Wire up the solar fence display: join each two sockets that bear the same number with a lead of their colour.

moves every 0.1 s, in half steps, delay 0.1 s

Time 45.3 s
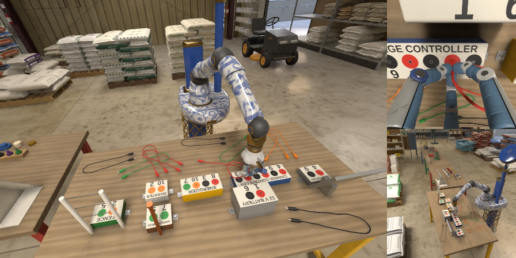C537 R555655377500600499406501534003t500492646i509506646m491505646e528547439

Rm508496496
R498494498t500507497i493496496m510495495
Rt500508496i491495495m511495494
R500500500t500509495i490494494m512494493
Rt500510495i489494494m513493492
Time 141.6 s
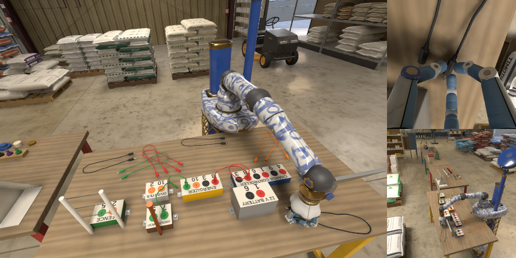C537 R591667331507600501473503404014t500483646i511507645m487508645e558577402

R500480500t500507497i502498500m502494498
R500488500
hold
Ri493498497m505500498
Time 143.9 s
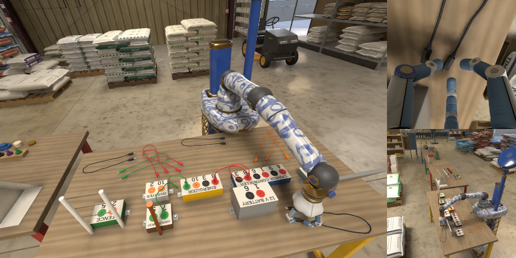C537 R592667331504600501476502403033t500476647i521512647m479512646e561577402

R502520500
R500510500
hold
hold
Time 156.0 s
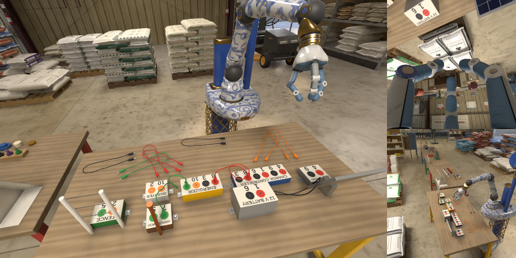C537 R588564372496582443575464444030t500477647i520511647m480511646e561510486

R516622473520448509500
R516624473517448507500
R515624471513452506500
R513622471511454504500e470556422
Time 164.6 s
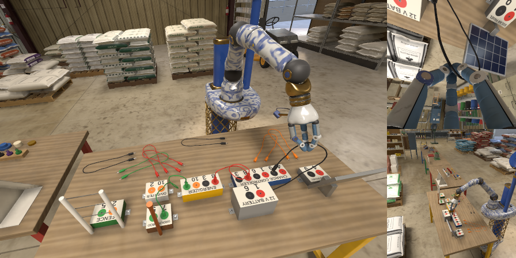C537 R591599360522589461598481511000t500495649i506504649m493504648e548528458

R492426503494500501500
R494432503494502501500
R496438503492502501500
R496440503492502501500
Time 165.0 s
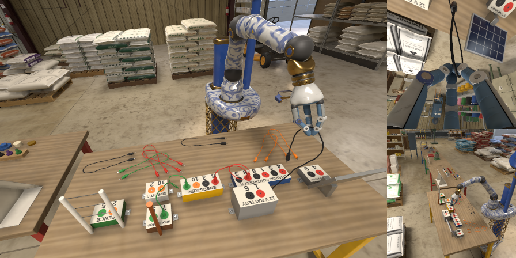C537 R590583361521588456598483511000t500495649i506504649m493504648e549523464

R496440503494502501500
R497440505494500501500
R497438505494500501500
R493436505494500501500
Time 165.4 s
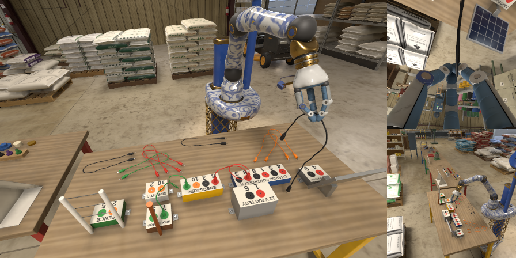C537 R589570361520585452598484511000t500495649i506504649m493504648e550520468

R493434507
R493436507
R495444509
R495458507500502500500
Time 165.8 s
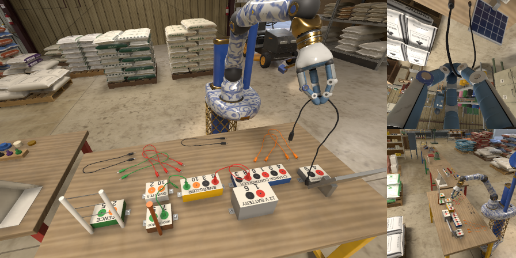C537 R588556363519584450598484512000t500495649i506504649m493504648e550518470

R497472505
R498486502
hold
hold
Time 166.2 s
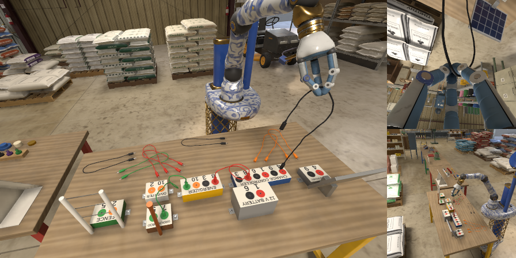C537 R587551364519584450598485511000t500495649i506504649m493504648e551518471

hold
hold
hold
hold
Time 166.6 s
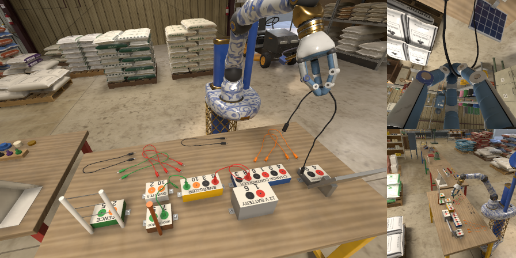C537 R587551364519584450598484511000t500495649i506504649m493504648e551518471

hold
hold
hold
hold
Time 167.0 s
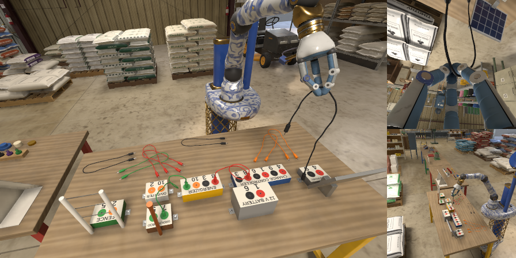C537 R587551364519584450598484511000t500495649i506504649m493504648e551518471

hold
hold
hold
hold
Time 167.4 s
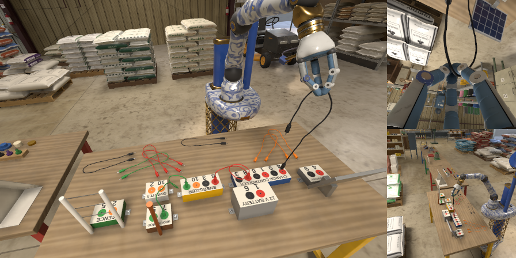C537 R587551364519584450598484511000t500495649i506504649m493504648e551518471

hold
hold
hold
hold
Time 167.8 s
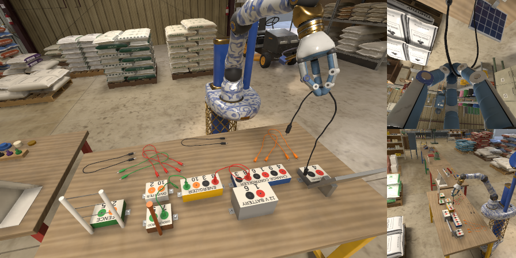C537 R587551364519584450598484511000t500495649i506504649m493504648e551518471

hold
hold
hold
hold
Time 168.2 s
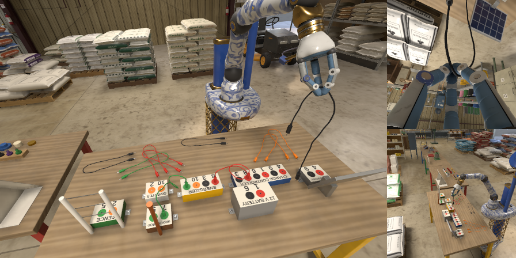C537 R587551364519584450598484511000t500495649i506504649m493504648e551518471

hold
hold
hold
hold
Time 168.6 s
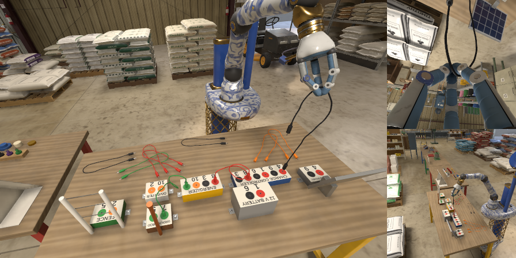C537 R587551364519584450598484511000t500495649i506504649m493504648e551518471

hold
hold
hold
hold
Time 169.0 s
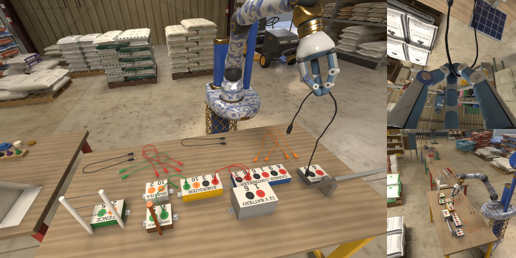C537 R587551364519584450598484511000t500495649i506504649m493504648e551518471

hold
hold
hold
hold
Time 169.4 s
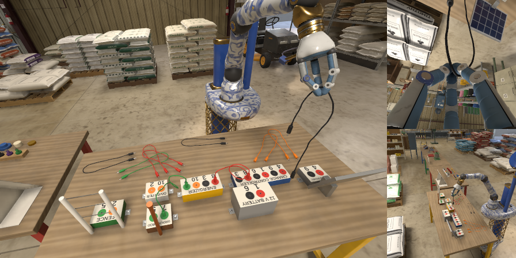C537 R587551364519584450598484511000t500495649i506504649m493504648e551518471

hold
hold
hold
hold
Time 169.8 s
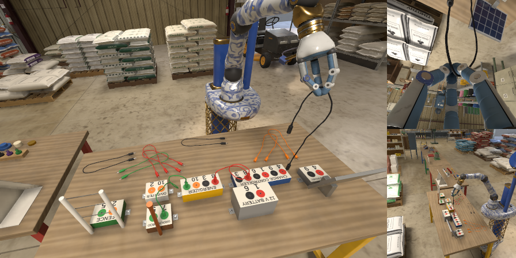C537 R587551364519584450598484511000t500495649i506504649m493504648e551518471

hold
hold
hold
hold
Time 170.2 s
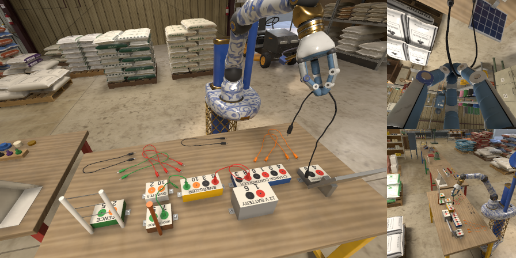C537 R587551364519584450598484511000t500495649i506504649m493504648e551518471

hold
hold
hold
hold
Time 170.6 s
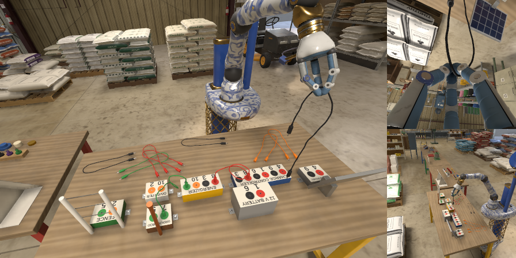C537 R587551364519584450598484511000t500495649i506504649m493504648e551518471

hold
R498500511504502501500
R493504528510504500500
R488508549516510501500
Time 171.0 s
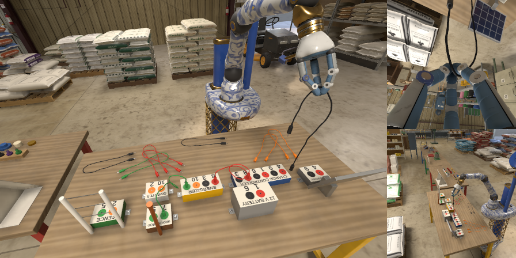C537 R587552365518586452598485510000t500495649i506504649m493504648e551518471

R483510568523514502500
R479512581527516504500
R476514587531518505500
R475516591533520504500
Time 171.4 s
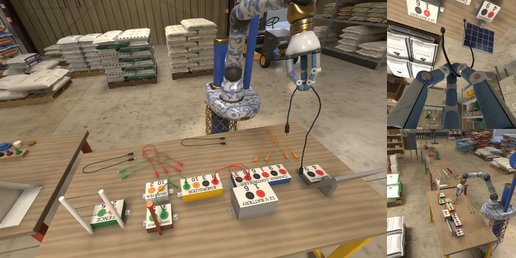C537 R583554380512593465599486497000t500495649i506504649m493504648e551514478

R475516593534522506500
R475518591532522509500
R477524589532522509500i487491492
R476532585534522506500
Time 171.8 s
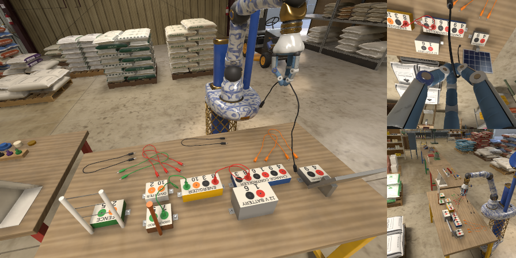C537 R577558400504599485597493479000t500495649i505505649m493504648e552510486

R475540581534524506500
R475548577534524508500
R474552575534524508500
R474554573534524508500
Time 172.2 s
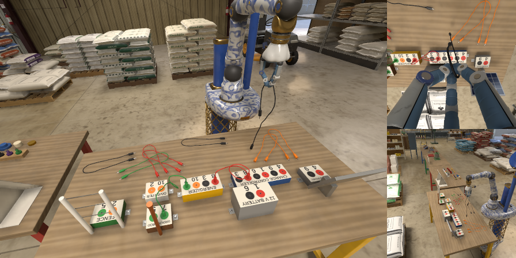C537 R572568419498600508592505462000t500495649i505505649m493504648e553508492

R472554572532524511500
R470556562526522510500
R467556546520520509500
R463558522509516507500e485502492
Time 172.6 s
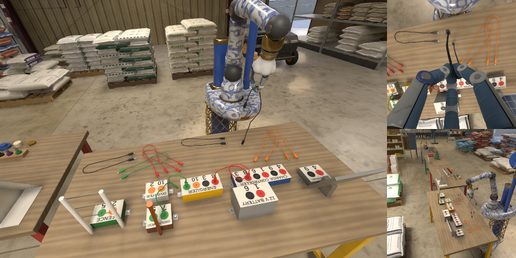C537 R565580433495596529584520449000t500495649i505505650m493504648e553507494

R460558505501512506500
R456558493494510503500
R455558487492510501500
R453558484490510502500
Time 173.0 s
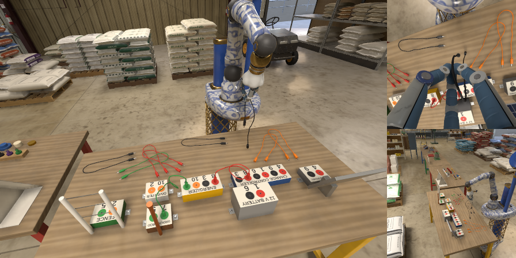C537 R557593434495595530578523441000t500495649i505505649m493504648e550508492

R448560482490508502500
R444562483488506500500
R440562482488506500500
R435564479486504500500
